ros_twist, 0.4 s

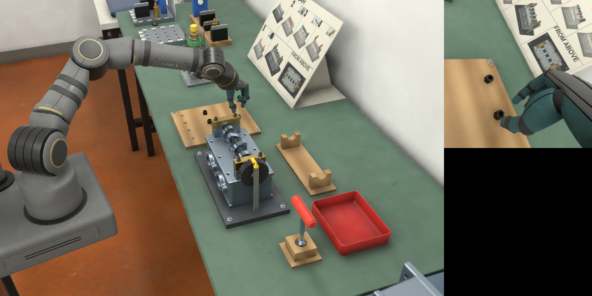R 637 129 46, 0 -1 -100, 95 31 0, 14, tips 13 20 105, 13 58 105, 5 37 63. Base. Camera 54 -957 784, 35 73 -59, 89 -46 -4

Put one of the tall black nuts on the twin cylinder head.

twist: {linear: {x: -0.002, y: 0.000, z: -0.047}, angular: {x: 0.00, y: 0.00, z: -0.06}}
gripper: {position: 0.012}
thumb: {thumb_x: 0.000, thumb_y: 0.006, thumb_z: 0.000}
index: {index_x: -0.001, index_y: -0.006, index_z: -0.001}
middle: {middle_x: 0.000, middle_y: 0.000, middle_z: 0.000}
cmd_vel: {linear: {x: 0.000, y: 0.000}, angular: {z: 0.000}}
